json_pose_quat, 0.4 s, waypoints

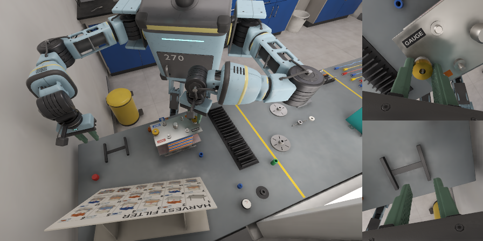R 537 -312 158, 0 0 -100, 43 -90 0, 33. L 379 86 163, 0 0 -100, -31 -95 0, 27. Base. Camera 783 121 726, -56 -13 -82, -18 98 -4
{"right": {"position": [0.537, -0.312, 0.158], "rotation": [0.001, -0.976, -0.220, 0.000], "gripper": 0.033}, "left": {"position": [0.379, 0.086, 0.163], "rotation": [0.000, 0.987, -0.158, 0.000], "gripper": 0.027}, "base": [0.000, 0.000, 0.000]}

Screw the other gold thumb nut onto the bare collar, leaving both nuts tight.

{"right": {"position": [0.537, -0.311, 0.159]}, "left": {"position": [0.379, 0.087, 0.163], "rotation": [-0.003, 0.819, -0.574, -0.001], "gripper": 0.000}}
